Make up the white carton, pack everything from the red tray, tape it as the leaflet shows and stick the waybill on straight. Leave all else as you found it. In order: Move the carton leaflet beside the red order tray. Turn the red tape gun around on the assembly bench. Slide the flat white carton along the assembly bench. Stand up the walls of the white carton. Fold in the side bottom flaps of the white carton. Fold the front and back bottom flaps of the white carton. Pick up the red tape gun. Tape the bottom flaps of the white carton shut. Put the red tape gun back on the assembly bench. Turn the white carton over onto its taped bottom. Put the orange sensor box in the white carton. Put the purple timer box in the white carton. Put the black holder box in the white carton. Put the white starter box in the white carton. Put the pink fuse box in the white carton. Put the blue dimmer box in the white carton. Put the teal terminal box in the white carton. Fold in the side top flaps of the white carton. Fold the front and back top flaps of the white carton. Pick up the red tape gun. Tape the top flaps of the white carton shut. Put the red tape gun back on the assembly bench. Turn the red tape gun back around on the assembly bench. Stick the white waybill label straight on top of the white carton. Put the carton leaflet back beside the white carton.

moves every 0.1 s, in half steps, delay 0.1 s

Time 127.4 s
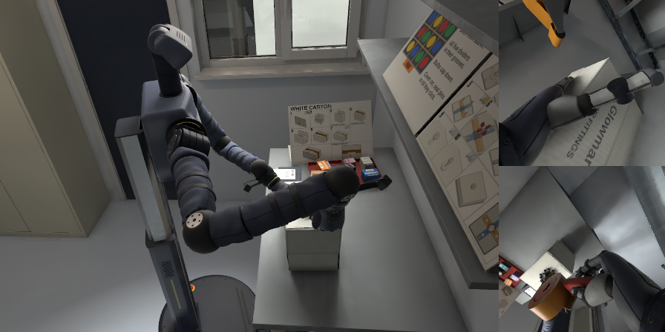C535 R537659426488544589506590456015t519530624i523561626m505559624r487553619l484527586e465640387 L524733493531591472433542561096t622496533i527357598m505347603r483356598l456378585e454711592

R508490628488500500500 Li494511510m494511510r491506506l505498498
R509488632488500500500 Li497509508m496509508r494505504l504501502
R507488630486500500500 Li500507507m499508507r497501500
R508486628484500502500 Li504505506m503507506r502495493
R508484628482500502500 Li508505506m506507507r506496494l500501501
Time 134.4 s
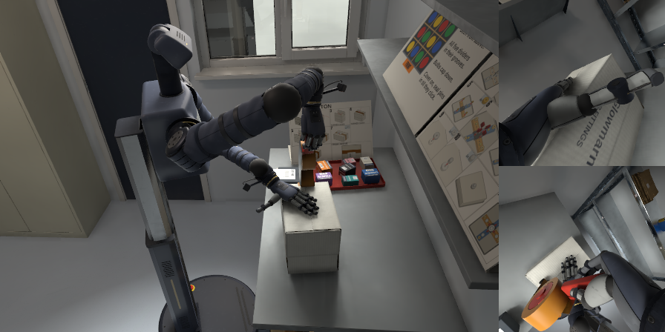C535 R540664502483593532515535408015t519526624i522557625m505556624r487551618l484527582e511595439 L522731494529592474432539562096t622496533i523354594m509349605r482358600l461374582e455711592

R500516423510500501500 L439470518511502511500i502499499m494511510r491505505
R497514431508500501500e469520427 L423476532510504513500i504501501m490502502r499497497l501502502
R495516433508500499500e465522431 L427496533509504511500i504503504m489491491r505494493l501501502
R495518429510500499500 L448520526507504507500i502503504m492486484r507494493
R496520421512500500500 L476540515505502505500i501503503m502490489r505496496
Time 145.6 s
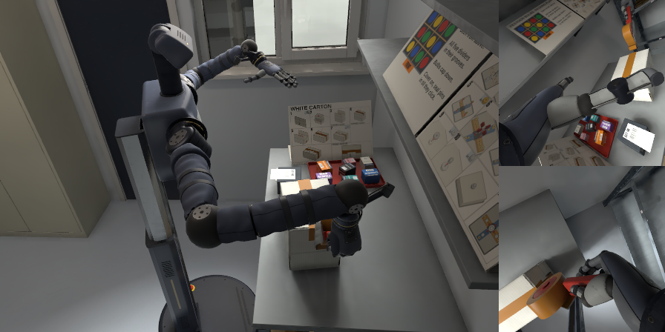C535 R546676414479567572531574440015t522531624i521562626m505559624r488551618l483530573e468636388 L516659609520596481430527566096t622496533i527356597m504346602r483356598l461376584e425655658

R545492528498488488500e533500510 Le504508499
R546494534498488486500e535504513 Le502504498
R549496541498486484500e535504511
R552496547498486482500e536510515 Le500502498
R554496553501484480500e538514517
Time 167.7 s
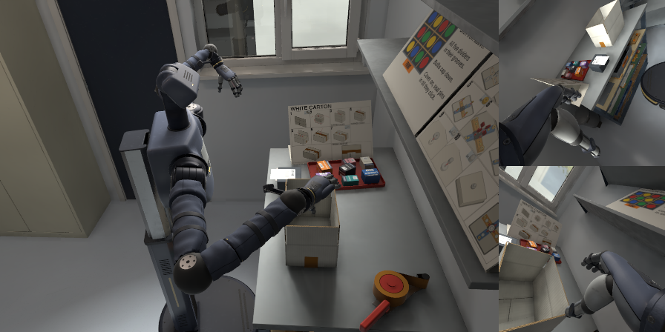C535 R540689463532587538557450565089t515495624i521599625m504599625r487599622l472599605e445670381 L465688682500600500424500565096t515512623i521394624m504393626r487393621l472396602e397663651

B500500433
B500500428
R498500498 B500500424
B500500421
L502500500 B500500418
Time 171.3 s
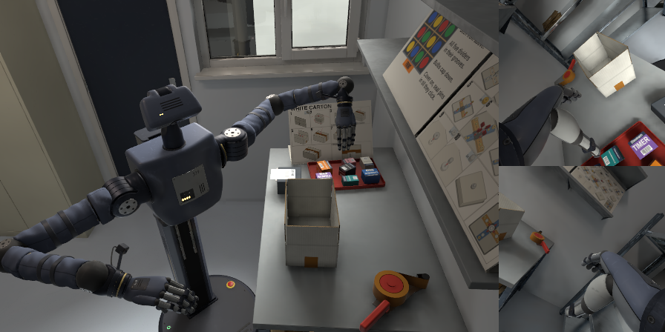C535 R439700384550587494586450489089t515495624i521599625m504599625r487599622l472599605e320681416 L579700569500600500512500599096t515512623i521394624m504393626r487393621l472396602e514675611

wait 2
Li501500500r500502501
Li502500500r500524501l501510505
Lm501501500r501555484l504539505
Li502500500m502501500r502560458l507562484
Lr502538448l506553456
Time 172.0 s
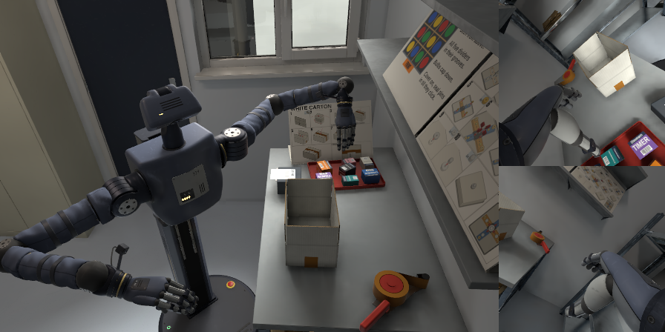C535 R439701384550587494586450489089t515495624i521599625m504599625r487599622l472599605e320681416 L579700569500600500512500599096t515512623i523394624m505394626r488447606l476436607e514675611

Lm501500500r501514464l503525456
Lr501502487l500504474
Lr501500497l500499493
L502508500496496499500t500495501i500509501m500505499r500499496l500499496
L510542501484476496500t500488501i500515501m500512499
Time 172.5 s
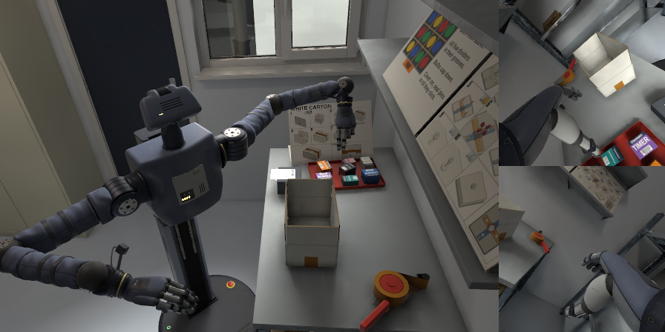C535 R439701384550587494586450489089t515495624i521599625m504599625r487599622l472599605e320681416 L579701569500600499511501599096t515511623i524396625m506395625r490460569l479462562e513675611

L518574502474456495500i500513501m500512500r500500497
L521590507469448494500t500494500i500505500m500506500
L519590509468446496500t500495500i500502500m500505500
L516586514472444500500t500489501i500506500m500506500r500500498l501500498
L512580520475442507500t500497500i500501500m500503500r500500499l501500499
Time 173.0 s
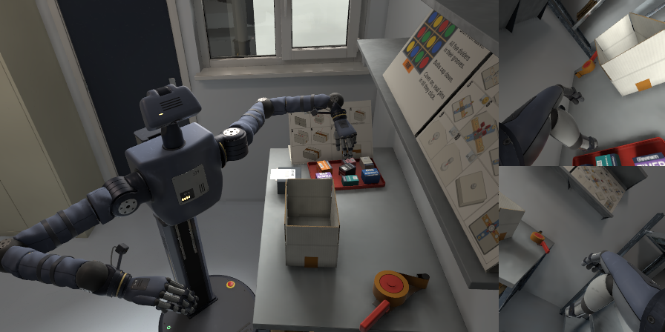C535 R439701385549587494586450489089t515495624i521599625m504599625r487599622l472599605e320681416 L584720569508597478472523593076t515499624i524409625m506407625r490460566l478461560e498684618

L509572527478442513500
L504566533482442518500r500500501l500500501
L499560538485442522500t500501500
L494552544491444525500
L492542549496446528500
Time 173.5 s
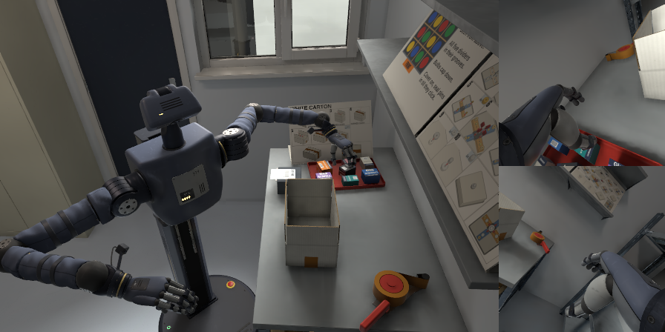C535 R439701384549587494586450489089t515495624i521599625m504599625r487599622l472599605e320681416 L585738577508594466426528561072t515497624i524410625m506409625r490460566l479461560e488687620

L489532555502446531500
L482524558508448533500
L480514562514450532500
L476502563522452533500e530364474
L471492567528454532500e542358457
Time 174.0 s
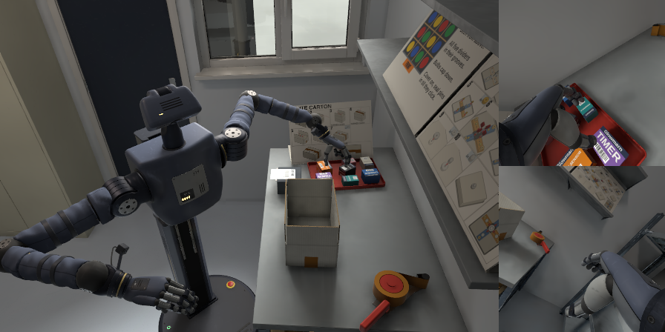C535 R439701385550587494586450489089t515495624i521599625m504599625r487599622l472599605e320681416 L580745595493597475401497515072t515497624i524410625m506409625r490460566l479461560e489662619

L467488566532458532500e545372445
L469494565535462529500e552396438
L478532548526472519500e565446450
L488564527515484512500
L494552513507494507500
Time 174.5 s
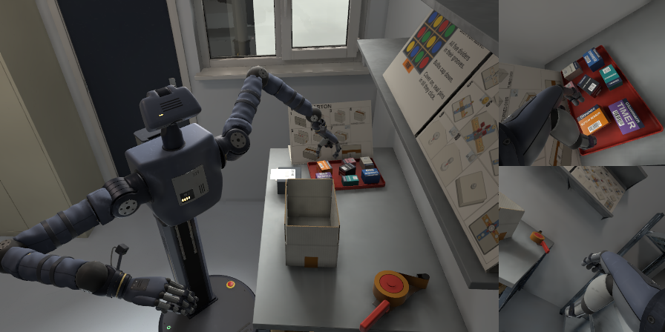C535 R438701384550587494586450489089t515495624i521599625m504599625r487599622l472599605e320681416 L573748609478597494404477484072t515497624i524410625m506409625r490460566l479461560e503642606

hold
hold
hold
hold
hold
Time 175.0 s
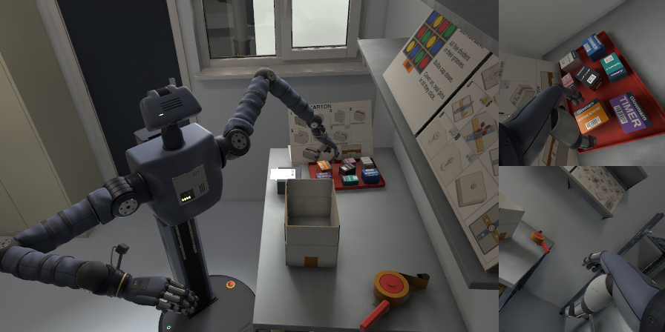C535 R438701384550587494586450489089t515495624i521599625m504599625r487599622l472599605e320681416 L572752610476597496405476482072t515497624i524410625m506409625r490460566l479461560e505642605

hold
L502500498
R498500500
hold
hold
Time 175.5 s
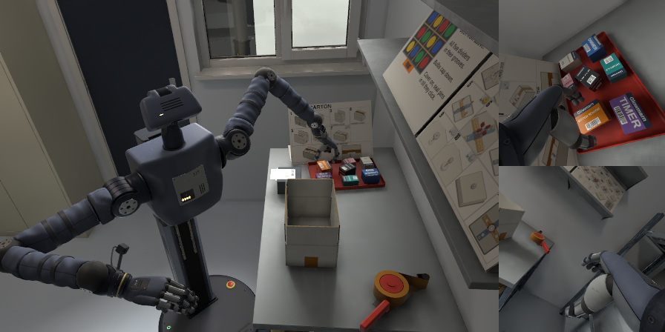C535 R438701384549587494586450489089t515495624i521599625m504599625r487599622l472599605e320682416 L573752610476597496405476482072t515497624i524410625m506409625r490460566l479461560e505642605

L500504500
L502524500
L502546498
L502554496
L500546500
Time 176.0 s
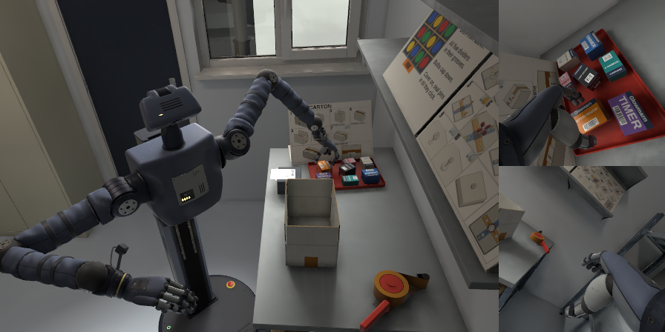C535 R438701384550587494586450489089t515495624i521599625m504599625r487599622l472599605e320682416 L573760609476597495405475482072t515497624i524410625m506409625r490460566l479461560e510646605

L500526500
hold
hold
L500500500
Lt500496500i500504500m500504500
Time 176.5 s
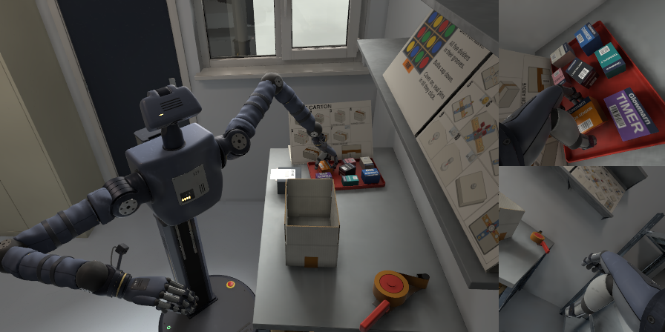C535 R438701384550587494586450489089t515495624i521599625m504599625r487599622l472599605e320682416 L573763609476597496405476482072t515497624i524410625m506409625r490460566l479461560e512648604

Lt500495500i500505500m500505500
Lt500495500i500505500m500505500
Lt500495500i500505500m500505500
Lt500496500i500505500m500505500
Lt500496500i500505500m500505500
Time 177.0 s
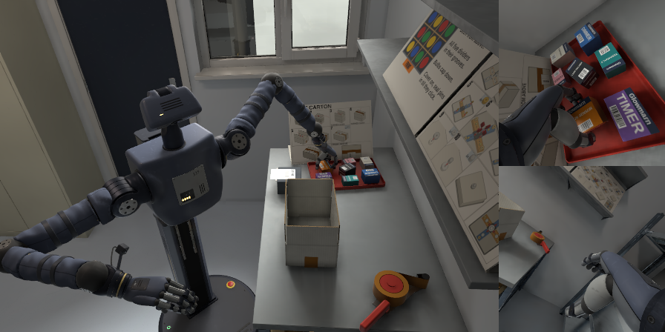C535 R438701384550587494586450489089t515495624i521599625m504599625r487599622l472599605e320682416 L573763609476597496405476482058t515490624i524417625m506417625r490460566l479461560e512648604

Lt500496500i500505500m500505500
Lt500501500i500501500m500505500
Lt500496500i500502500m500501500
Lt500487499i500505499m500504499r500500497l500500498
Lt501478497i499509499m500507498l501500497
Lt501479497i499509499m500508498r500500497
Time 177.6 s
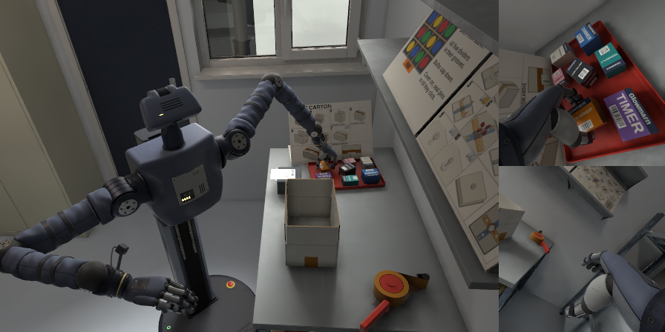C535 R438701384550587494586450489089t515495624i521599625m504599625r487599622l472599605e320682416 L573763609476597496405476482052t515487624i524420625m506420625r490460564l479461558e512648604

L500494500t501479497i499512499m500511498r500500497l501499497
L500468500r500500497
L500438498r500500497l500500498
L494406487500502500500r500500497l500500498
L488390468500504500500
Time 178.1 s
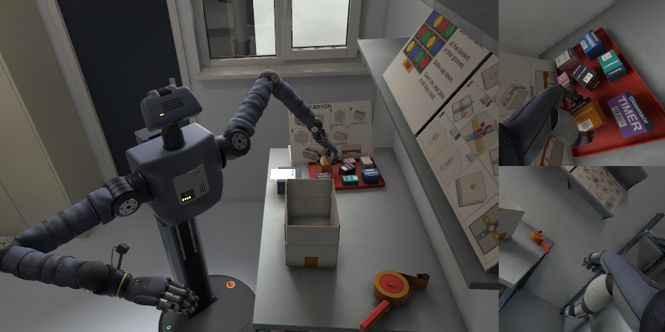C535 R439701385549587494586450489089t515495624i521599625m504599625r487599622l472599605e320682416 L572748608476597496405476483051t515487624i524421625m507420625r490460560l479460554e506641605

L480398437500506500500t502479497r500499497l500499498e455424470
L473416412500510500500e469422456
L471428397500510500500e472426450
L469430397498510502500r499499499l500499498e470434452
L468438403498510502500e456462480
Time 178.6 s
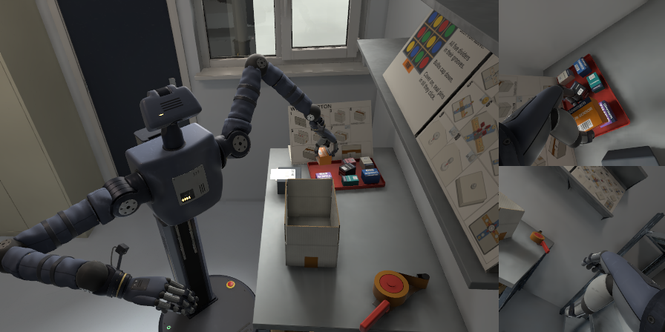C535 R439701384549587494586450489089t515495624i521599625m504599625r487599622l472599605e320681416 L566729586476597498403476490051t515487624i524421626m507420625r490459557l479459552e496621593

L471442412498510502500e439514536
L473442412498508500500r500499499e437548566
L474436408498508500500e456556563
L471434399498510502500e481558552
L468436391500512502500e510566548
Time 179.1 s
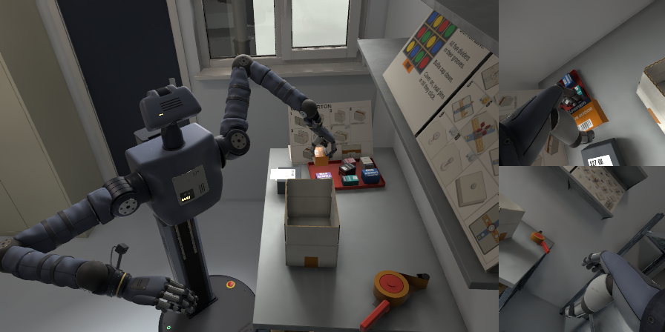C535 R438701385549587494586450489089t515495624i521599625m504599625r487599622l472599605e320682416 L557710559476597500403476499051t515487624i524421626m507420625r490458556l478458551e484629604

L466446387500510502500e545574540
L467462383500508502500e578564520
L465480381498508502500e594534490
L464494376498508502500
L463500378500508502500
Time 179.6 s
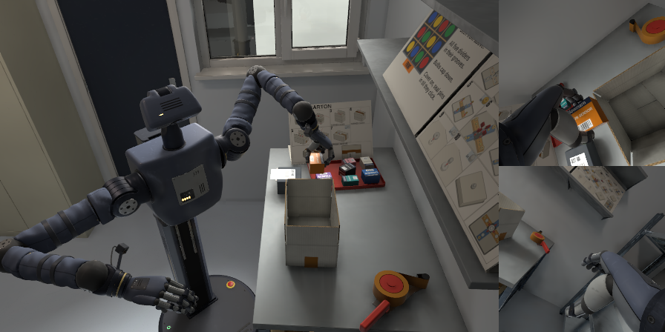C535 R439700385549587494586450489089t515495624i521599625m504599625r487599622l472599605e320681416 L548703531476597502403476506051t515487624i524421626m507420625r490458556l478458551e503641606

L464502386500508502500
L470502403
L483502445
L494500483498502500500
hold
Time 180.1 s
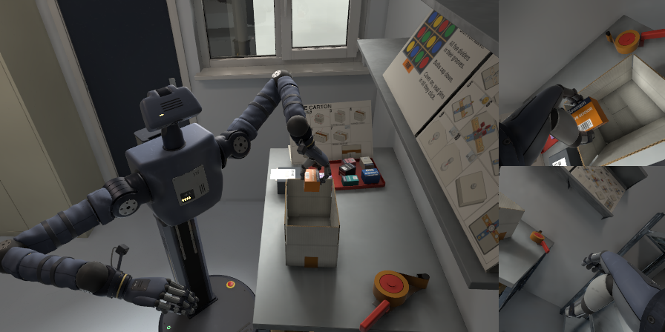C535 R439701384549587494586450489089t515495624i521599625m504599625r487599622l472599605e320682416 L542704512476597503403476509051t515487624i524421626m507420625r490458556l478458551e522642593

hold
L500498500498500502500
hold
L502530498500500498500
L502580498
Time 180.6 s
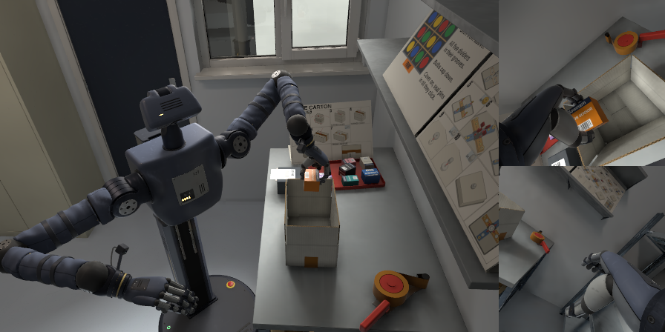C535 R438701384550587494586450489089t515495624i521599625m504599625r487599622l472599605e320682416 L542706512476597502403476510051t515487624i524421626m507420625r490458556l478458551e522643594

L500614498500500498500
L500620498498500498500
L500618498499500496500
L498616498
L498614500
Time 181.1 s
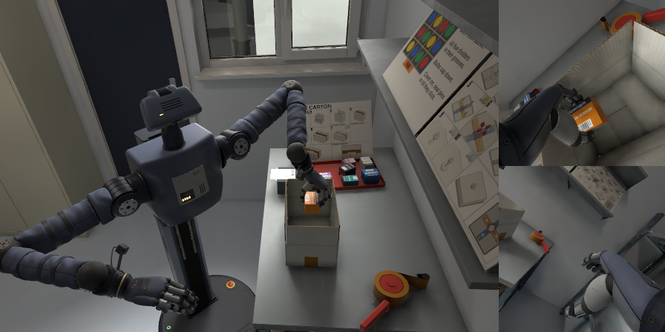C535 R438701384550587494586450489089t515495624i521599625m504599625r487599622l472599605e320682416 L542740511478598502403478510051t515487624i524421626m507420625r490458556l478458551e534656589

L500612500
L500598500
L500576500
L500552502
L500536502
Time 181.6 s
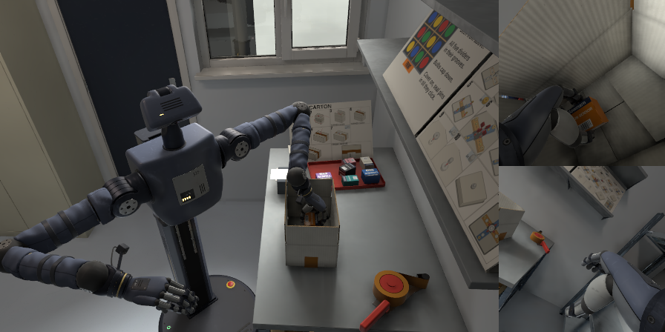C535 R439701384549587494586450489089t515495624i521599625m504599625r487599622l472599605e320682416 L543761511478598502403478510051t515487624i524421626m507420625r490458556l478458551e539677587

L498520500
L500508500
L500502500
hold
Lt503480497i499510499m499510498r500499500
Lt501490499i500505499m500505499
L500500500t500501500i500499500m501500500r500501500
Lt500502500i500498500m500498500r500501500
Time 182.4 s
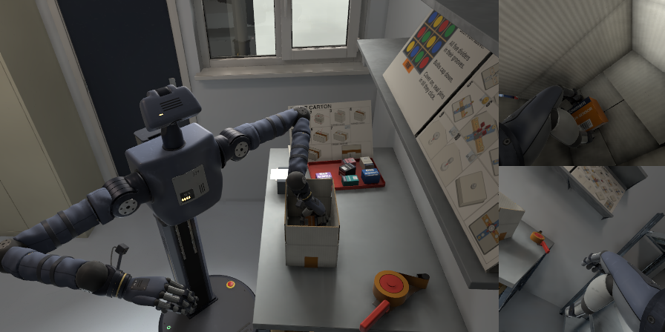C535 R438701384549587494586450489089t515495624i521599625m504599625r487599622l472599605e320682416 L543762511478598502403478510055t515489624i524419625m507419625r490458556l478458551e539680587

L500498500t500502500i500497500m500497500
L498480498t500503500i500496500m500496500
L499454496t500506500i500493500m500494500r500501502l500501501
L490424487t500505500i500495500r500501504l500501503
L479400475t500503500l501502506
L479384475r500501506l500500504
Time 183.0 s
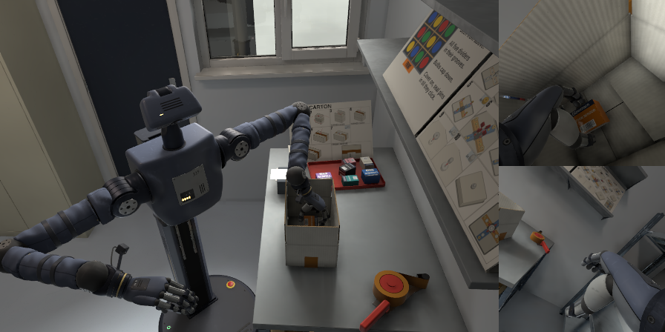C535 R438701384549587494586450489089t515495624i521599625m504599625r487599622l472599605e320682416 L541751509479598502403479510066t515494624i524413625m507413625r490459559l478460553e539675587

L486378484l500500502
L493382493r500500504l500500502
L498392498r500500502
L502404502r500500502e514556482
L505432511500504502500l500500502e491472511
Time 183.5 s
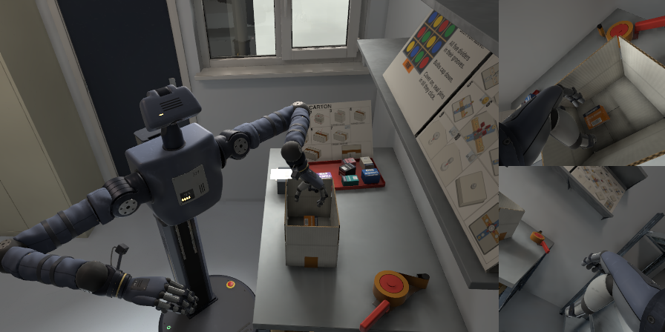C535 R438701384550587494586450489089t515495624i521599625m504599625r487599622l472599605e320681416 L538720506479598502403479510067t515495624i524412625m507413625r490460565l478460557e540680586

L506456515500510502500e461388539
L505466521500510502500
L505466521498510502500
L507468521496510501500l501501501
L514476530496518503500e432446546
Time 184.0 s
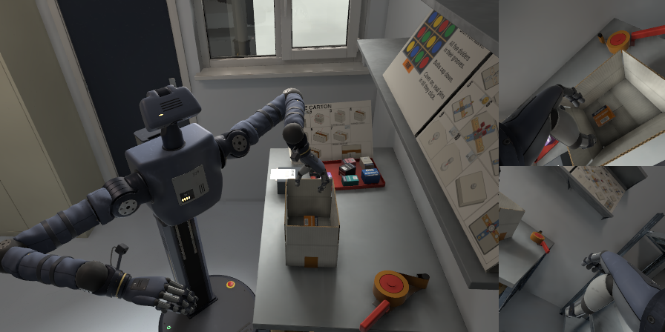C535 R438701384550587494586450489089t515495624i521599625m504599625r487599622l472599605e320682416 L540708511478598502404478519067t515495624i524412625m507413625r490460566l478461559e528658596

L521488553494530503500e393440565
L527494574492538503500e378458569
L529496588489544505500e385494566
L534500597487550504500e402524556
L541510606487554504500e425552547
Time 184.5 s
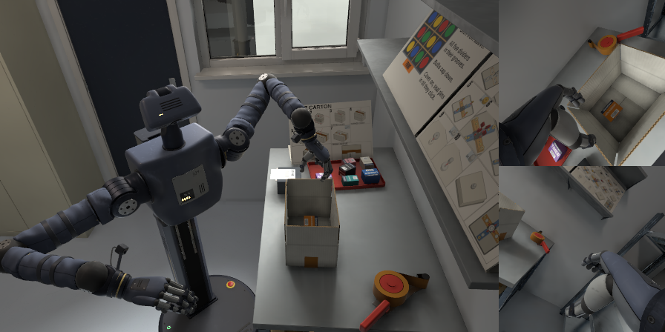C535 R438701384550587494586450489089t515495624i521599625m504599625r487599622l472599605e320682416 L547706530475597503418477553067t515495624i524412625m507413625r490460566l479461560e500652612

L544524611489556505500e453566536
L540540610491556505500e477564523
L537554608492552503500
L535562603492548503500
L536568599492546503500
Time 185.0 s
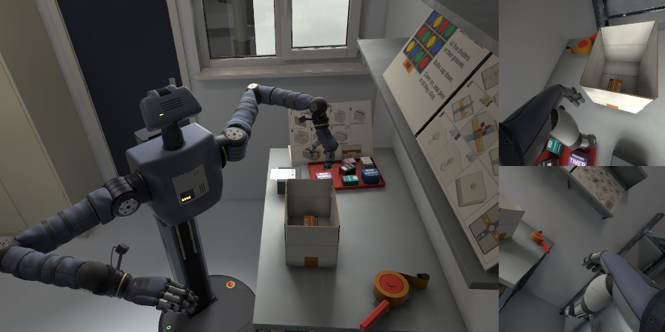C535 R438701384550587494586450489089t515495624i521599625m504599625r487599622l472599605e320682416 L558717559473596505452482586067t515495624i524412625m507413625r490460566l479461560e494668618

L538570598492544503500
L538570598494544503500
L534572595494542503500
L531578587494540501500
L524586564496530501500
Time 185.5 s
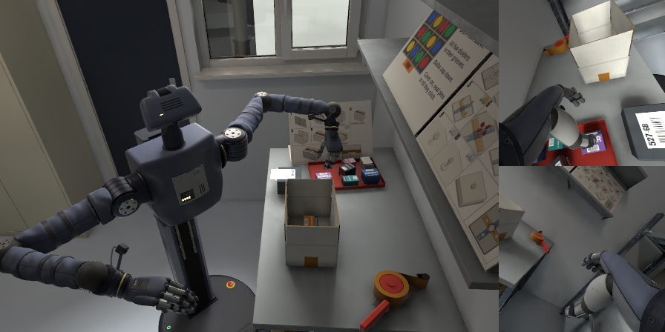C535 R439701384550587494586450489089t515495624i521599625m504599625r487599622l472599605e320682416 L567737584472596508489489599067t515495624i524412625m507413625r490460566l479461560e505676615

L514594532498516500500
L505578511
L499538504
hold
L498498500
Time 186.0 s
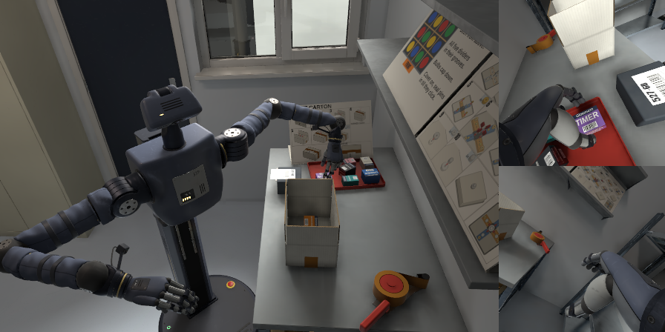C535 R439701384550587494586450489089t515495624i521599625m504599625r487599622l472599605e320682416 L569752589472596509496490599067t515495624i524412625m507413625r490460566l479461560e511680612

hold
hold
L504526499500502500500
L504548499
L502554498
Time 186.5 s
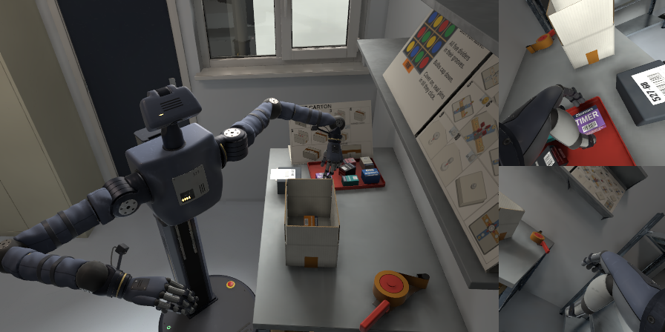C535 R438701384550587494586450489089t515495624i521599625m504599625r487599622l472599605e320682416 L569755589472596509497490599067t515495624i524412625m507413625r490460566l479461560e512681611

L500546500
L500526500
hold
hold
hold
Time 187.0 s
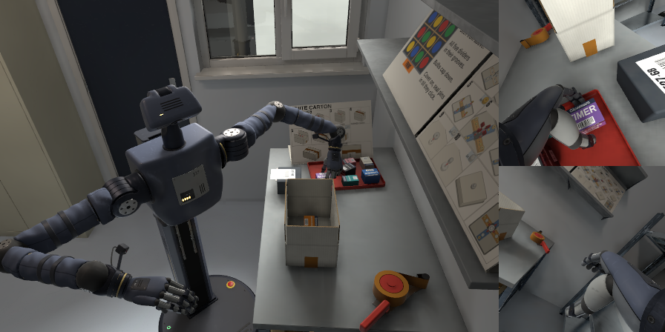C535 R438701384550587494586450489089t515495624i521599625m504599625r487599622l472599605e320682416 L569763589472596509497490599067t515495624i524412625m507413625r490460566l479461560e514683610

L500500500
hold
L498500500
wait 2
L500500500
hold
Lt500495500i500505500m500505500
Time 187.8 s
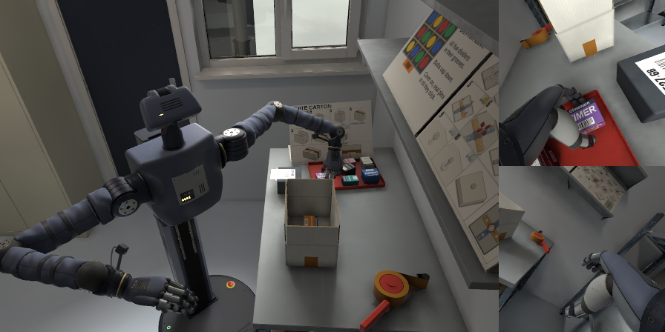C535 R438701384549587494586450489089t515495624i521599625m504599625r487599622l472599605e320682416 L569763589472596509497490599067t515495624i524413625m507413625r490460566l479461560e514683610

hold
Lt500495500i500505500m500505500
Lt500495500i500505500m500505500
Lt500495500i500505500m500505500
Li500505500m500505500
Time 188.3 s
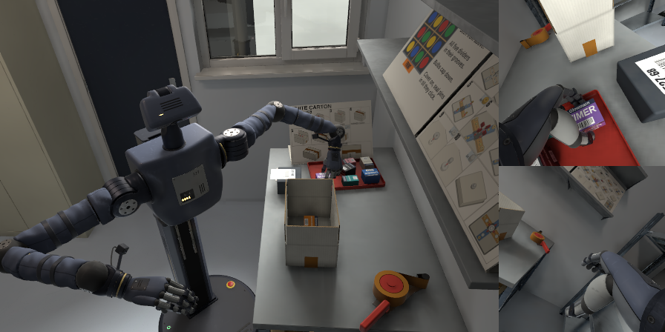C535 R438701384549587494586450489089t515495624i521599625m504599625r487599622l472599605e320682416 L569763589472596509497490599051t515487624i524421625m507421625r490460566l479461560e514683610

Lt500496500i500505500m500505500
Lt500496500i500505500m500505500
Lt500499500i500501500m500501500
Lt500492499i499503499m500503499r500500499l500500499
Lt501483498i499506499m500506498r500500497l500500497
Lt501478496i499509498m499509497l501500497
L500484500t501480497r500500497
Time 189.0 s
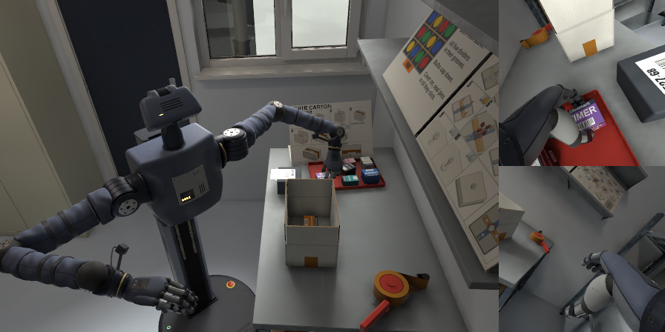C535 R438701384549587494586450489089t515495624i521599625m504599625r487599622l472599605e320682416 L569763589472596509497490599046t515485624i523424625m507424625r490460564l479461558e514683610

L500454500t501479496i499511498m499511497r500500497l501499497
L497422494
L492396485r500500497
L485390464500502502500r500500497l500500498
L476398438500504502500
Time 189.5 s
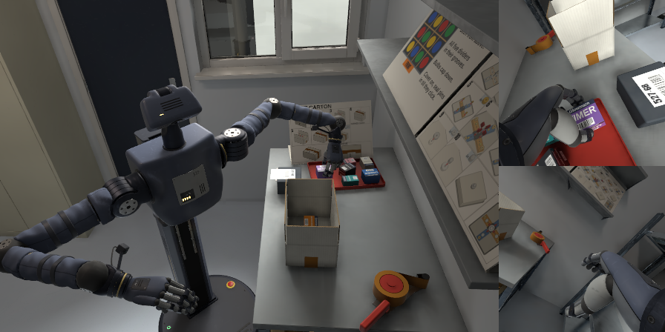C535 R438701384550587494586450489089t515495624i521599625m504599625r487599622l472599605e320682416 L567742585473596509497490599045t515484624i523424625m506424625r491460560l479460554e508678614

L468408421r500499498l500500498
L465412415500504500500
L465414415500504502500e496494501
L465416415500504502500r499499499l500499499
L465418411
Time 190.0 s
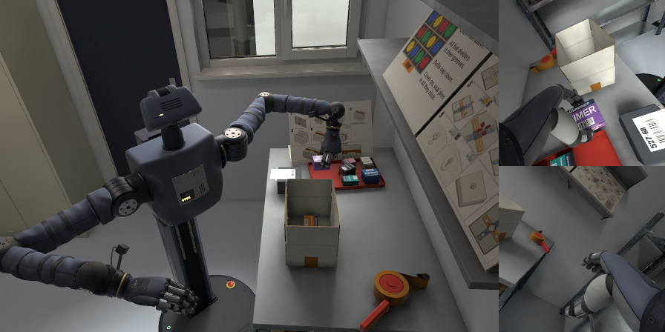C535 R438701384549587494586450489089t515495624i521599625m504599625r487599622l472599605e320682416 L559721565473596511501489599045t515484624i523424625m506424625r491459558l479460552e505674615

L463422409498504500500
L460436402498504502500r500499499l500499499
L457456394500504502500
L456476387500504502500
L455492383
